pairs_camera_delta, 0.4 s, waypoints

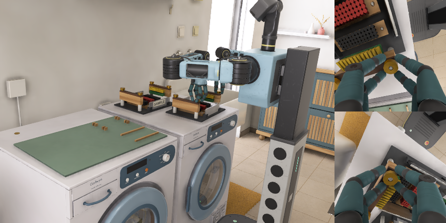R 303 -121 1928, -6 95 30, -8 30 -95, 15, tips 19 -15 131, 19 16 131, -19 15 131, -19 -16 131. L 159 -66 1724, -6 95 30, 58 28 -77, 15, tips 18 16 132, 19 -15 131, -19 -16 131, -19 15 131. Base. Camera 1420, 6 -95 -30

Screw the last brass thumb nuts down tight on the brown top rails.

R: position x=+0 y=+0 z=-1 rotation rx=+3.5 ry=-57.0 rz=-17.7 grip=-2 thumb thumb_x=+0 thumb_y=+1 thumb_z=+0 index index_x=+0 index_y=+0 index_z=+0 middle middle_x=+0 middle_y=+0 middle_z=+0 ring ring_x=+0 ring_y=+1 ring_z=+0 | L: position x=+1 y=+0 z=-1 rotation rx=+3.7 ry=-56.8 rz=-18.2 grip=-2 thumb thumb_x=+0 thumb_y=-1 thumb_z=+0 index index_x=+0 index_y=+1 index_z=+0 middle middle_x=+0 middle_y=+0 middle_z=+0 ring ring_x=+0 ring_y=+0 ring_z=+0
